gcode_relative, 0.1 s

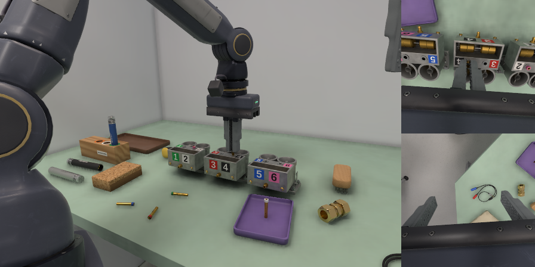R 439 -45 288, 0 0 -100, 0 100 0, 110. L 441 392 92, 0 0 -100, -65 76 0, 6. Camera 212 -166 294, 25 93 -27, 96 -27 -4

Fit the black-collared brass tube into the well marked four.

T2 G91 G1 X-0.1 Y-0.9 Z-2.1 A0.0 B0.0 C0.0 S0.0
